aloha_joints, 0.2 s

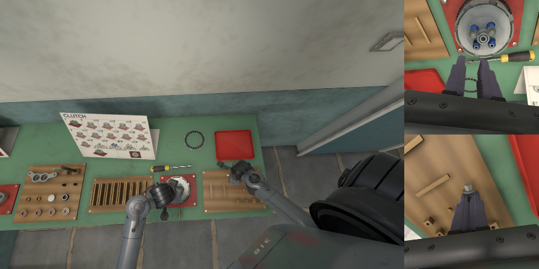R joints -31 0 -1 95 3 -61 144, 214 -249 837, 5 -2 -100, 56 -83 4, 4. L joints 10 15 -45 91 -58 -63 46, 332 7 949, 8 -22 -97, 85 53 -5, 22. Torso joints 696. Base. Head -39 69. Camera 203 -36 1803, 28 -23 -93, -64 -77 0
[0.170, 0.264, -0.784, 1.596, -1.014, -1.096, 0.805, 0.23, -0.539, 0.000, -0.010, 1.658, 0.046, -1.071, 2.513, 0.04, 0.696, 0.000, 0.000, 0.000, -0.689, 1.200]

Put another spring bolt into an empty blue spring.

[0.091, 0.346, -0.716, 1.664, -0.855, -0.833, 0.777, 0.23, -0.524, 0.117, -0.200, 1.740, 0.150, -1.013, 2.449, 0.00, 0.695, 0.000, 0.000, 0.000, -0.689, 1.200]
